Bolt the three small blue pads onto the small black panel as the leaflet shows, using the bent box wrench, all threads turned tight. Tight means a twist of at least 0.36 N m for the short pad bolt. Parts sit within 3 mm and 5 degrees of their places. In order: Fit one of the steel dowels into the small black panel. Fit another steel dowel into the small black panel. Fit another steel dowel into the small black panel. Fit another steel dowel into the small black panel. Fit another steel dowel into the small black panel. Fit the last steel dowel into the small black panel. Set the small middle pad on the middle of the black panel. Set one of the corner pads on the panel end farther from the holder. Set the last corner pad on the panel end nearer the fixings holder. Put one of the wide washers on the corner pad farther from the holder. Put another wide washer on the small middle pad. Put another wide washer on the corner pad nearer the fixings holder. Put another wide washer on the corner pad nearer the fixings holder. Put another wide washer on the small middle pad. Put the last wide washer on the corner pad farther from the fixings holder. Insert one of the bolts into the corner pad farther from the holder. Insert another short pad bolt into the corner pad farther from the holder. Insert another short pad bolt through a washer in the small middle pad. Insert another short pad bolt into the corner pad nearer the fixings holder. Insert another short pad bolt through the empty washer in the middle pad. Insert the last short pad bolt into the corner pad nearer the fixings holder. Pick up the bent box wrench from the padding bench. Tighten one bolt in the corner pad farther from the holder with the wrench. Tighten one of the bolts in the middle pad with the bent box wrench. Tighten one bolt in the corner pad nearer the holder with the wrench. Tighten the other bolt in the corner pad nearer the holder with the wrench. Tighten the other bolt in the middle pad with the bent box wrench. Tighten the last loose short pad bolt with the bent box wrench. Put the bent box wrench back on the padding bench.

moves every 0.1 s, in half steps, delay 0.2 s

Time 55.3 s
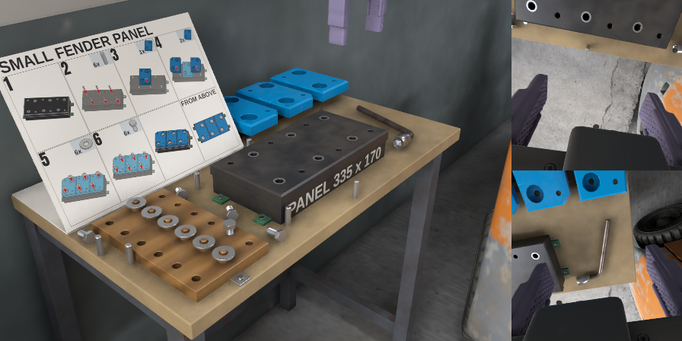C529 R549559567500600500568500574094e637518550 L540562473500600500568500574094e614515423

hold
E490500
E466499
E433498
E402497
E381496
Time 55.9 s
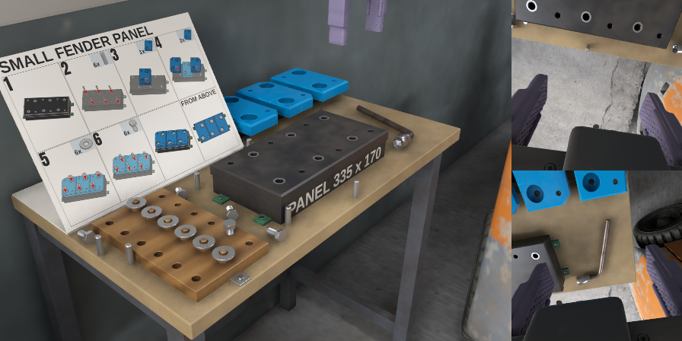C529 R549559567500600500568500574094e637518550 L540562473500600500568500574094e614515423

E375496
E386496
E413497
E449499
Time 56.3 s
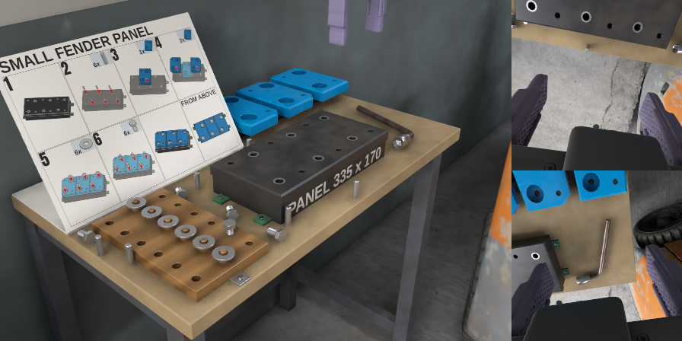C529 R549559567500600500568500574094e637518550 L540562473500600500568500574094e614515423

hold
hold
hold
hold
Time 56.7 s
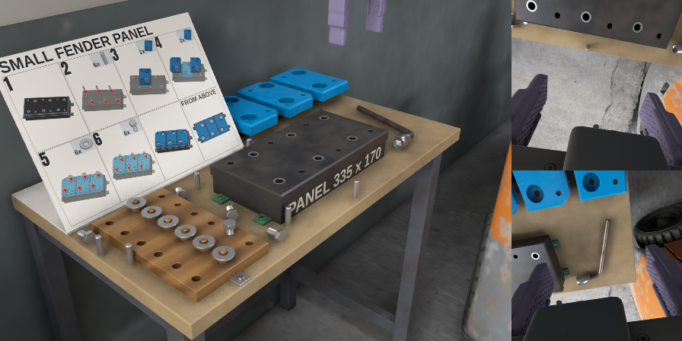C529 R549559567500600500568500574094e637518550 L540562473500600500568500574094e614515423

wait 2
R537510493500496500466 L531522507500510500466
R576520484500494500500 L565546514500518500500
R607530477500492500500 L594562516500524500500
R613528474500490500500 L594564519500528500500
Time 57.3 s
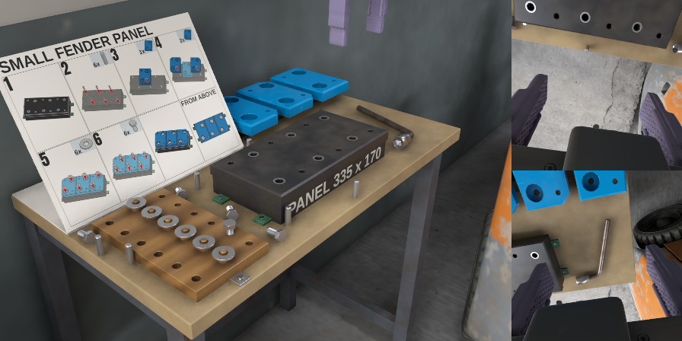C529 R554560566500600500566500575094e645521549 L544565474500600500571500570094e618513421

R617530473499490499500 L583556516500524500500
R618532474499490499500 L563542512501518499500
R618532474501488499500 L534522507501510499500
R618530474501488499500 L511506503
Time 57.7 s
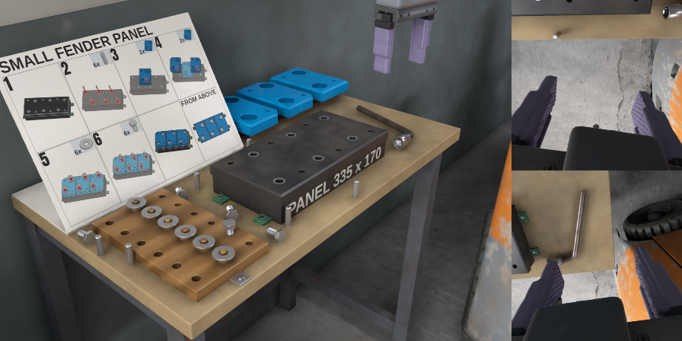C529 R580567561500600500561500579060e671525542 L564578477500600499583501556062e621506411

R618530474500490500500
R618532474500490500500 L500500500
R618530474499490499500
R613528474499490499500
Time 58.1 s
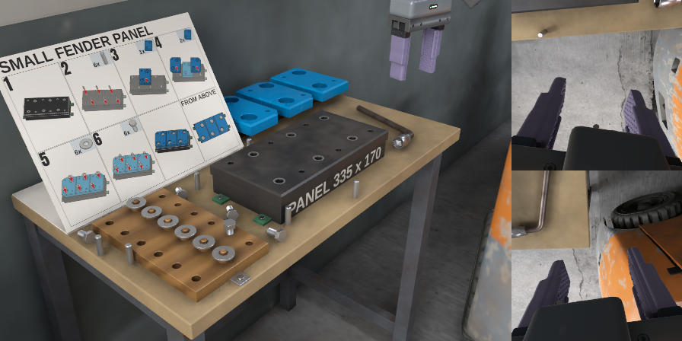C529 R606574555500600500554500584060e699520538 L566580478500600500584500554060e622505411

R596526479500492500500
R571520486500494500500
R537510493500496500500
R510502496
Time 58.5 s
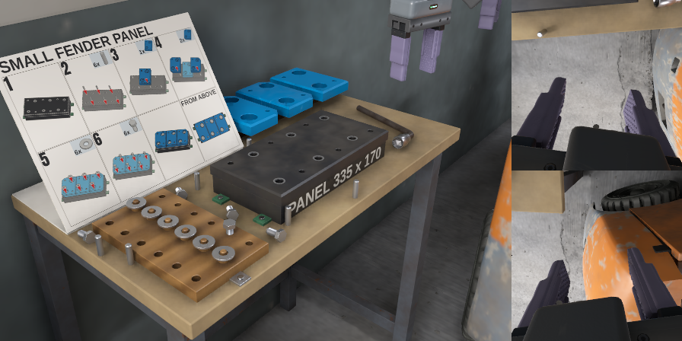C529 R629579550500600500548500588060e719510535 L567580478500600500584500554060e622505411

hold
hold
hold
B502504500
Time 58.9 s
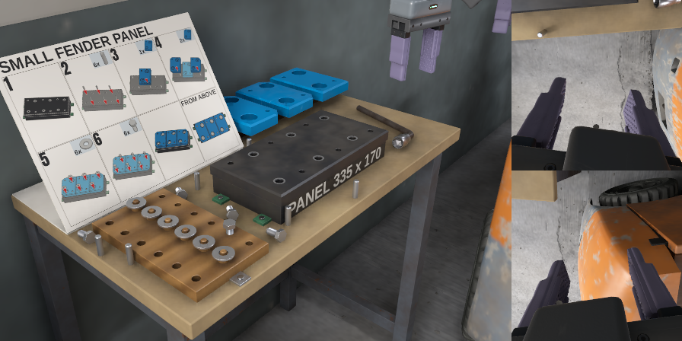C529 R632580550500600500546500589060e721509535 L567580478500600500584500554060e622505411

B505512500
B509521500
B513529500
B517536500
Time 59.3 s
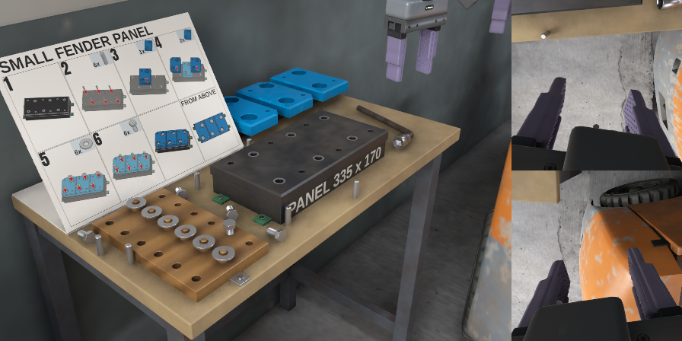C529 R628580548500600500547500589060e716509533 L562580476500600500584500554060e617505408

B520542500
B522548500
B524553500
B526557499
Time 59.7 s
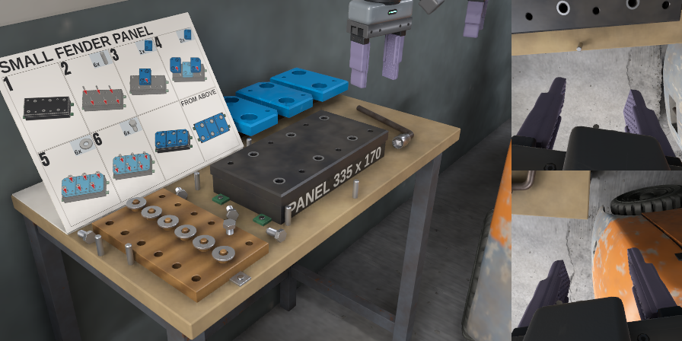C529 R609580540500600500547500589060e697509525 L543580468500600500584500554060e598505401

B527559499
B528560500
B528561500
B527560500
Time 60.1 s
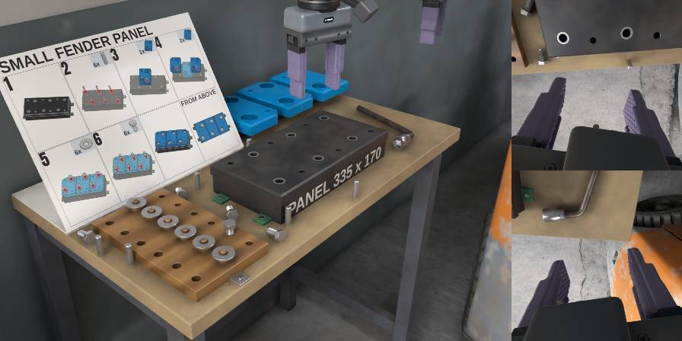C529 R582580528500600500547500588060e670509514 L516580457500600500584500554060e572505390

B526558500
B525555500
B524550500
B521545500
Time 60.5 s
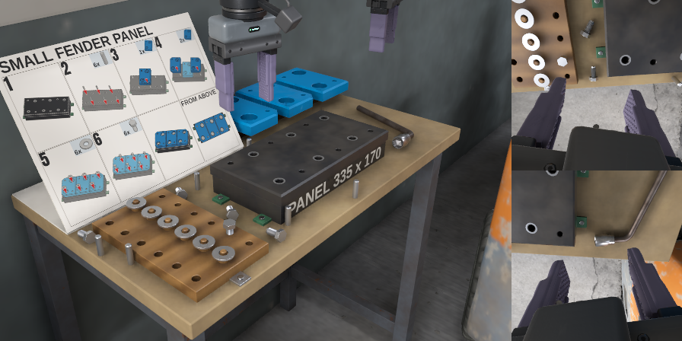C529 R556580517500600500547500588060e644509503 L490580446500600500584500554060e545505378

B518539500
B514532500
B511524499
R504500502 B508516499
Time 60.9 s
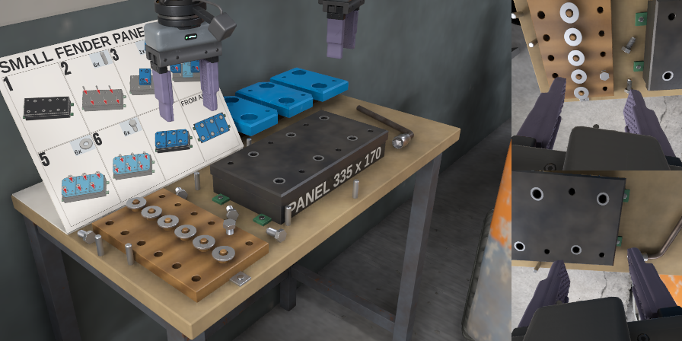C529 R537580510500600500547500588060e626509495 L471580438500600500584500554060e527505371

B504508500
hold
hold
hold
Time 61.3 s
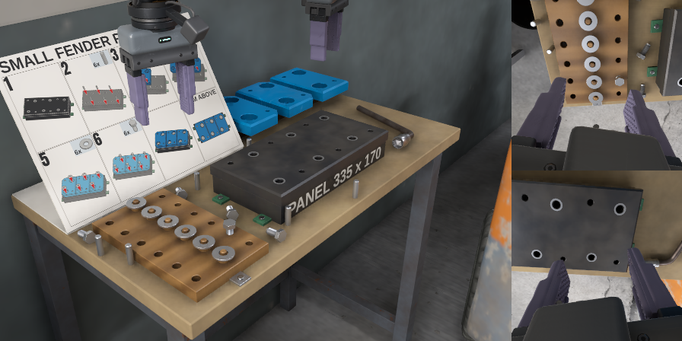C529 R533580508500600500547500588060e621509493 L467580436500600500585500553060e522505369

hold
hold
hold
L489528488500526500466
L478558474500554500500
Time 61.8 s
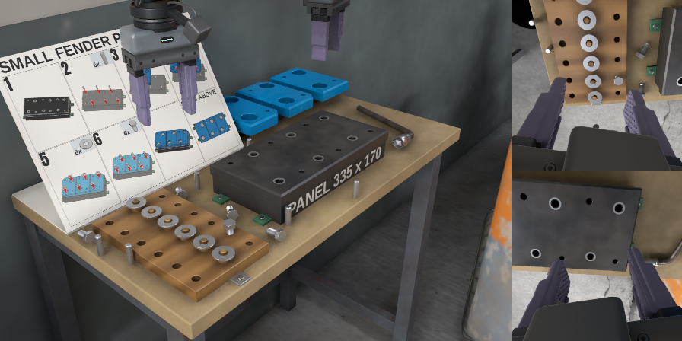C529 R533580508500600500547500588060e621509493 L467580437500600500585500553060e522505369

L477570470500568500500
L473574465500572500500
L470576462500574500500
L473576465501574501500
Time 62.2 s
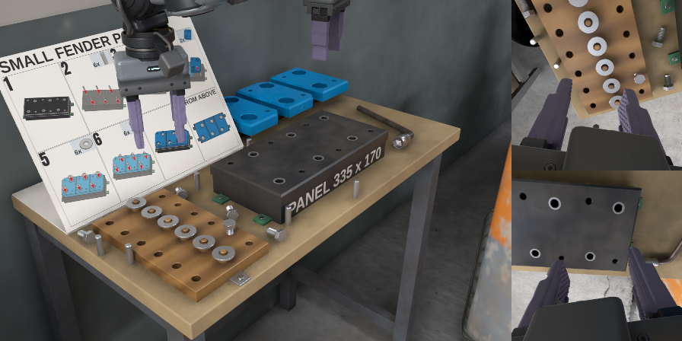C529 R533580508500600500547500588060e621509493 L463593431500600500599500515034e531507382

L470574465501574501500
L471572464500572500500
L474566469500564500500
L480554475501552501500
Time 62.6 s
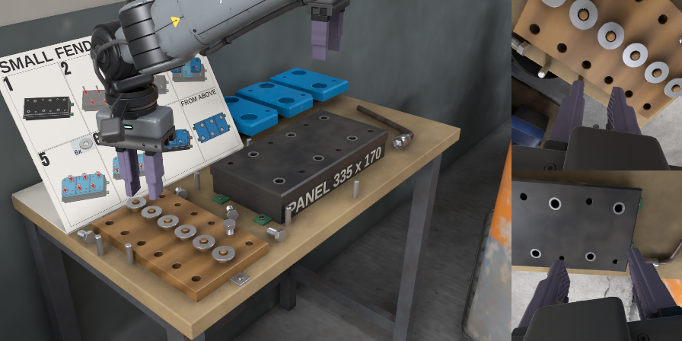C529 R533580508500600500547500588060e621509493 L456610423500600500591500459026e519512377

L489530485500528500500
L497508497500508500500
hold
hold
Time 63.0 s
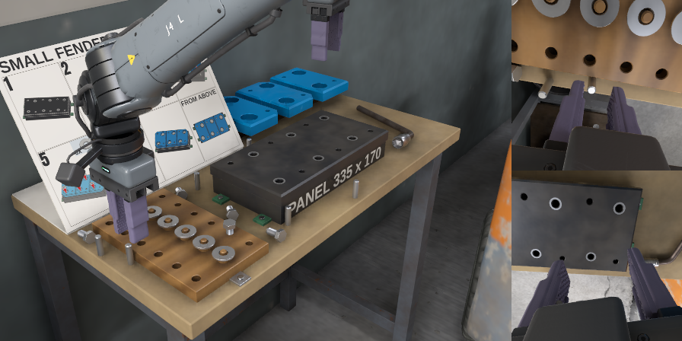C529 R533580508500600500547500588060e621509493 L453619419500600500574500432026e510513373

L493514496
L487530495
L490532498
L497528500500500500494e490510512
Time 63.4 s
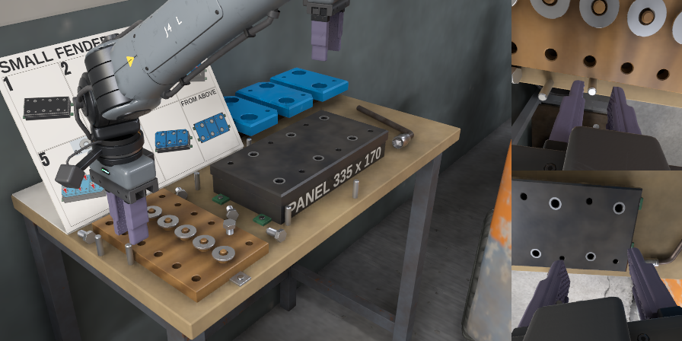C529 R533580508500600500547500588060e621509493 L452622418500600500574500432026e508514374

L500518500
hold
hold
hold
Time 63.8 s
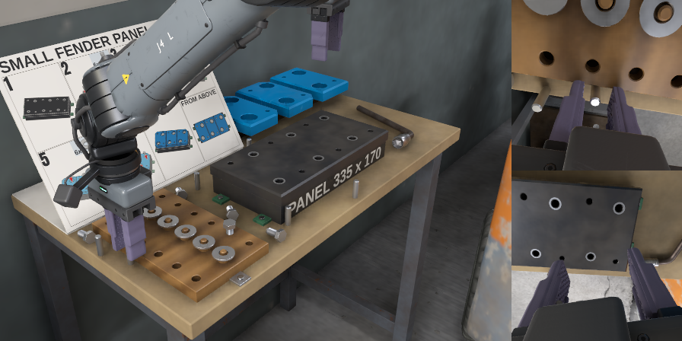C529 R533580508500600500547500588060e621509493 L451627418500600500574500432026e506515376

L503500500500500500494
hold
L500500500500500500495
hold
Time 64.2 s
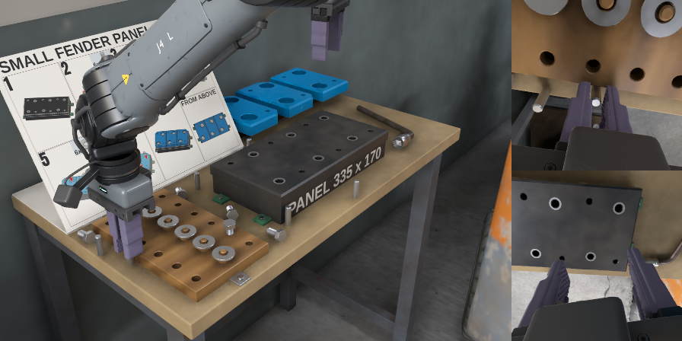C529 R533580508500600500547500588060e621509493 L451627418500600500574500432014e506515375

L500500500500500500497
L500500500
hold
hold
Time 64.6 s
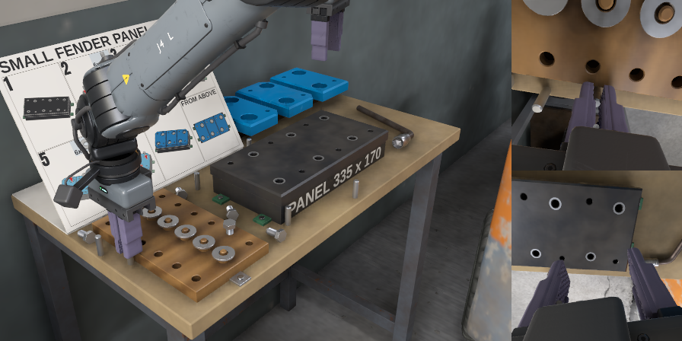C529 R533580508500600500547500588060e621509493 L451627418500600500574500432008e506515375

hold
L500482500
L500464500
L503452503500498500500
L514448512
L554464534500494500500
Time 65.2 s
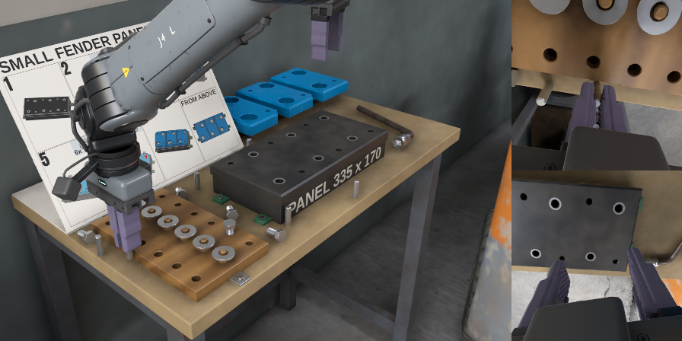C529 R533580508500600500547500588060e621509493 L451621418500600500574500432008e510513374

L593482555500490500500e533478486
L607488564500490500500e523480484
L601484564500490500500
L596482561500490500500
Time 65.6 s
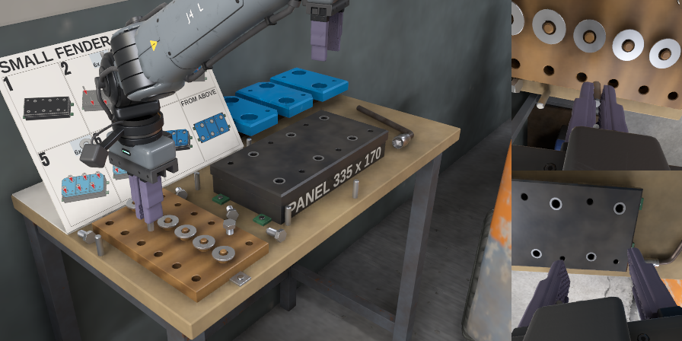C529 R533580508500600500547500588060e621509493 L465614427500600500577500437008e516509370

L598480561500488500500
L600482563500488500500
L598482561500490500500e484520521
L598480561500490500500
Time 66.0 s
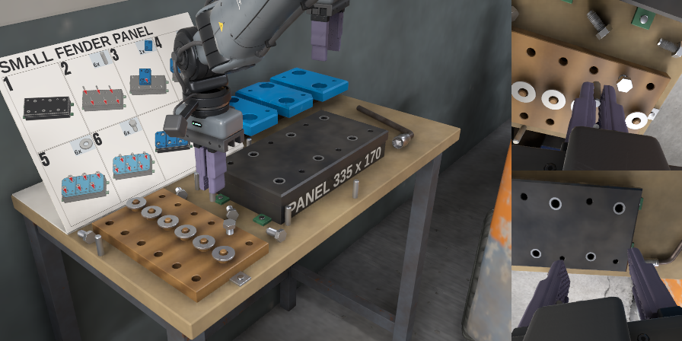C529 R533580508500600500547500588060e621509493 L488610441500600500583500444008e512510369

L598482561500488497500
L590486558499490499500
L580494551500492500500
L554514534500494500500
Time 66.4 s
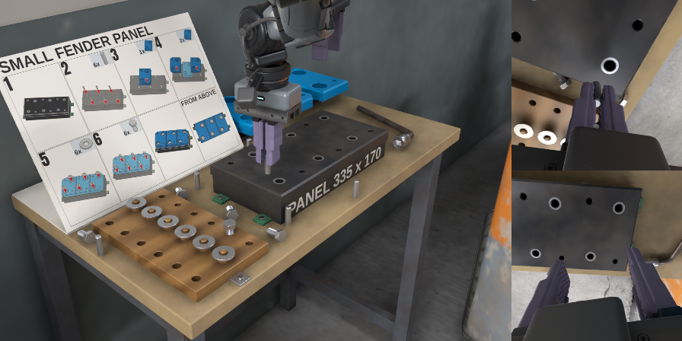C529 R533580508500600500547500588060e621509493 L509606455500600500587500450008e510516379

L528530515
L510522505
hold
L500500500
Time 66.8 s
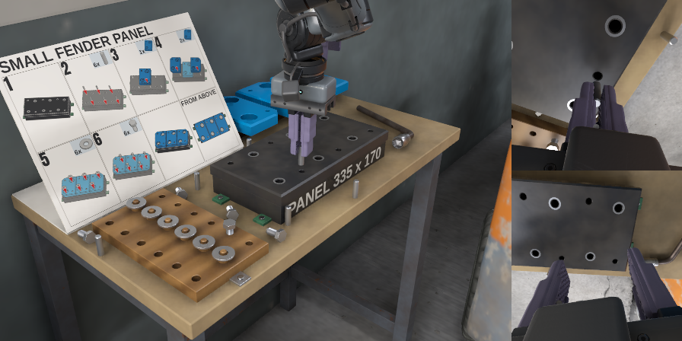C529 R533580508500600500547500588060e621509493 L519610462500600500588500453008e514517385

hold
hold
L499504501
L497510503500498500500
L499512501
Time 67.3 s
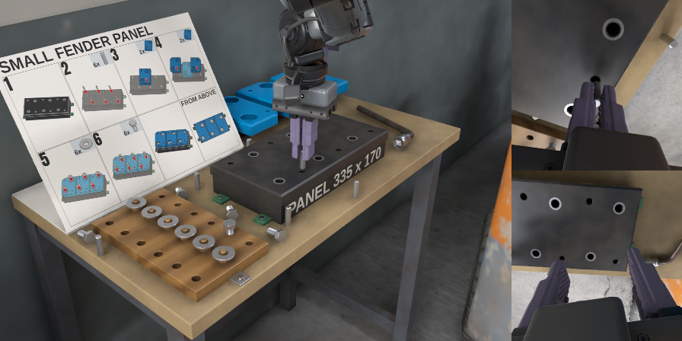C529 R533580508500600500547500588060e621509493 L519610462500600500588500453008e514517385

L500512500
L500514500
L500516500
L500516500
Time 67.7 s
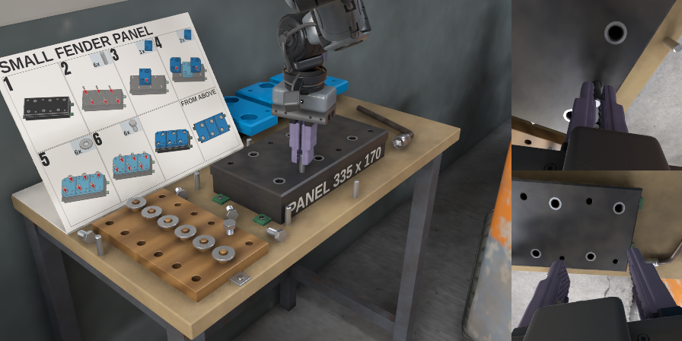C529 R533580508500600500547500588060e621509493 L519613462500600500589500454008e515517387

L500512500
L500508500
hold
hold
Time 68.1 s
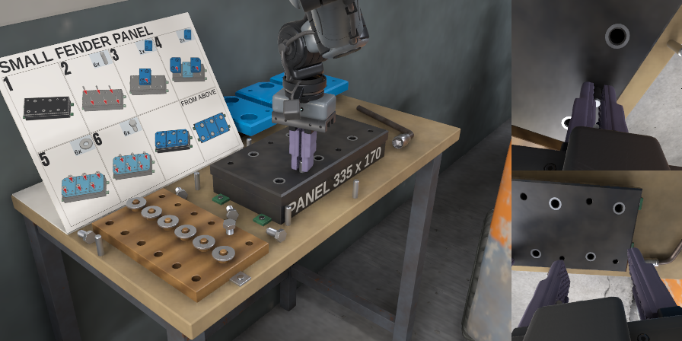C529 R533580508500600500547500588060e621509493 L519616462500600500589500454008e516517387

L500502500500500500516
hold
hold
hold
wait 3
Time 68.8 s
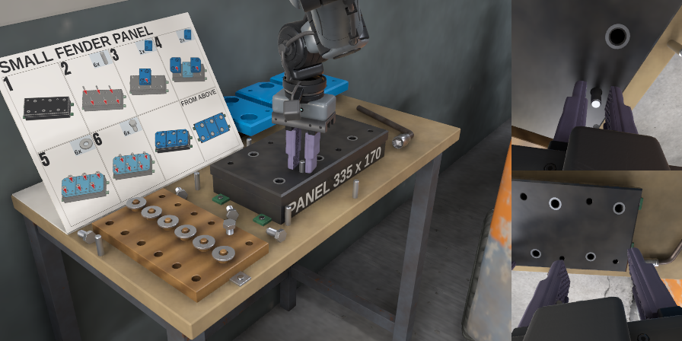C529 R533580508500600500547500588060e621509493 L519616462500600500589500454024e516517388

hold
R503514533500500500480 L500484500
R506530565 L496466501500504500500e495498489
R509540585 L476464503501514501500
R512544601 L457470510500528500500
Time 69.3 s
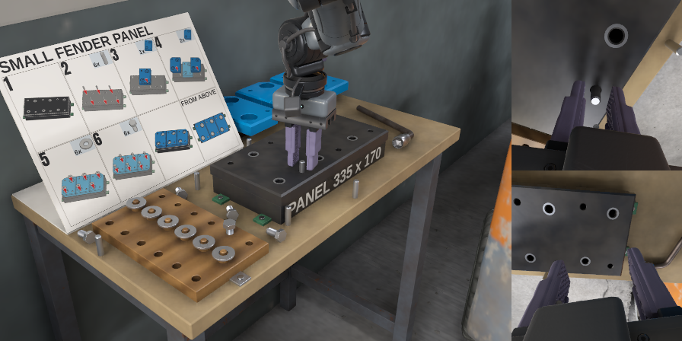C529 R534583515500600500547500588056e617510485 L519612462500600500588500453024e515517386

R512546607 L426488517500548500500
R512548607 L404506524500562500500
R512548607 L394514525500568500500
R512544604 L396514526500570500500
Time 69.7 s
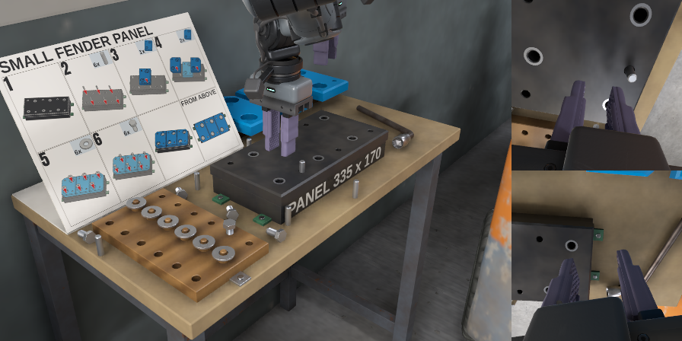C529 R536594538500600499547501588040e598517476 L504609465500600500568500426024e504520385

R511536585 L399514524500568500500
R508526564 L402516524500564500500
R505514534 L423520517500552500500
L449520512501536499500e489506524
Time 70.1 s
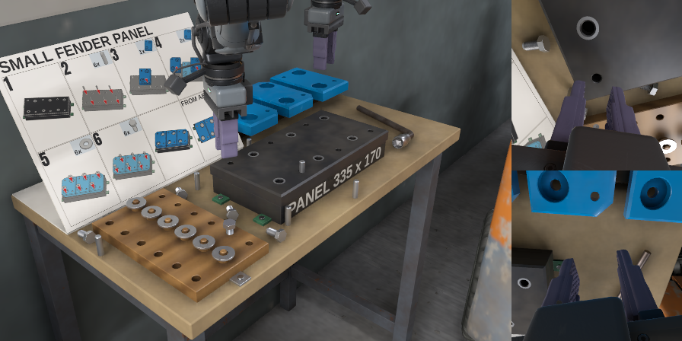C529 R538602557499600499547501588040e587522486 L480613471500600500521500402024e495522389

L477514505501518499500e500504514
hold
hold
R500500500
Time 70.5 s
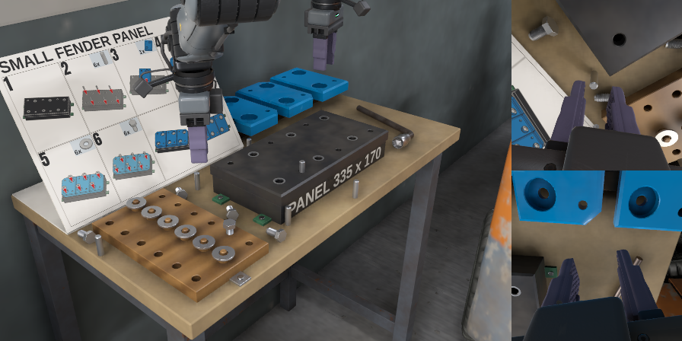C529 R538603558500600500547500588040e587523487 L474616472500600500504500400024e493523392

L500504500
L493524501
L486544502
L489548502
L496542501500500500494
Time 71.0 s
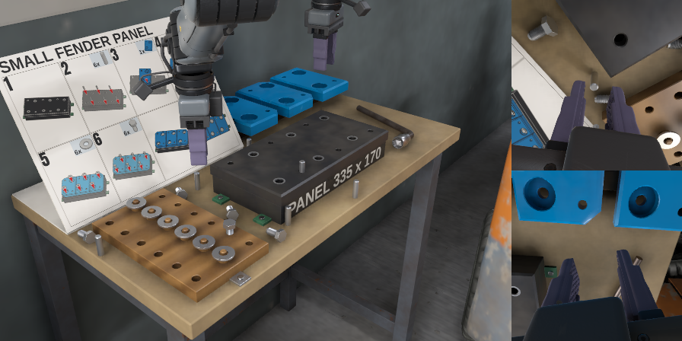C529 R538603558500600500547500588040e587523487 L472619472500600500505500400024e492524395

L501524499
hold
L500500500
L500500500500500500494
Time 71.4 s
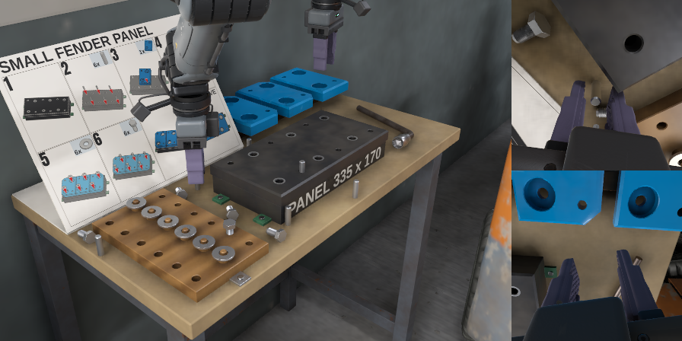C529 R538603558500600500547500588040e587523487 L472627473500600500505500400019e491524398

hold
L500500500500500500496
hold
L500500500500500500497
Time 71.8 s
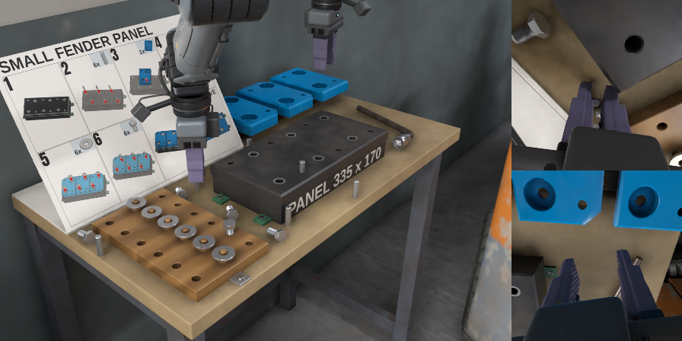C529 R538603558500600500547500588040e587523487 L471627473500600500505500400009e491524398

hold
hold
hold
L500494500
L500484500
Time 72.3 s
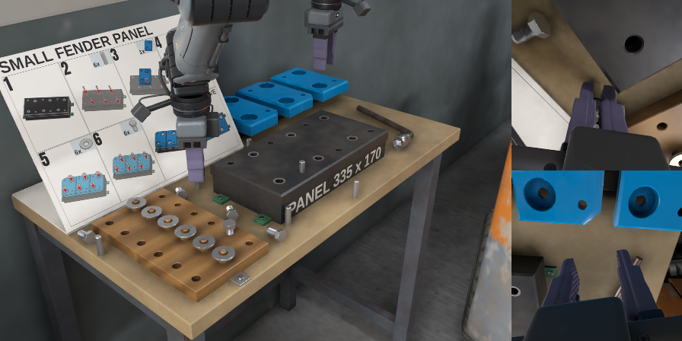C529 R538603558500600500547500588040e587523487 L472627473500600500505500400009e491524398

L500458500
L504432502
L524426511
L549432526
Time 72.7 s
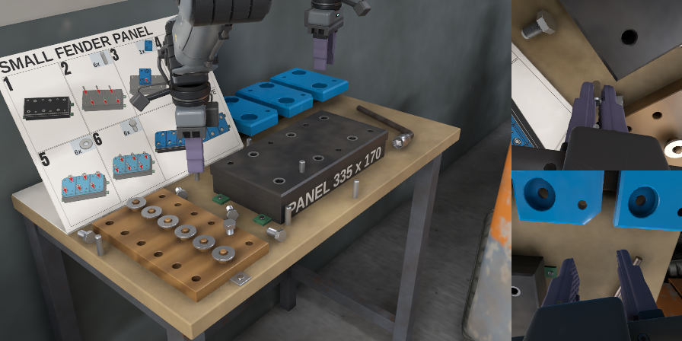C529 R538603558500600500547500588040e587523487 L472618473500600500505500400009e492523393

L578460539
L596488550e493508537
L603500554e498508551
L600502551e505508555
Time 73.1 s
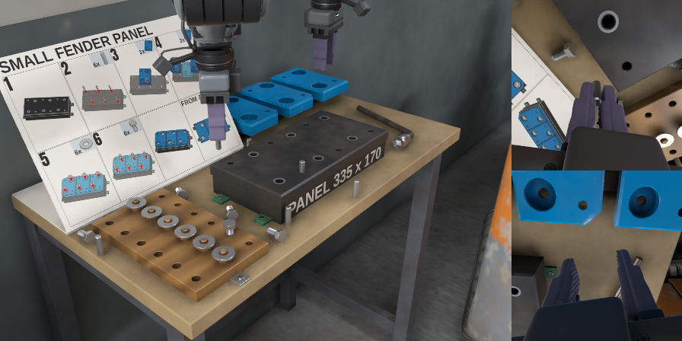C529 R538603558500600500547500588040e587523487 L487608481500600500505500400009e491524395

L578506539
L556510527
L528508515
hold
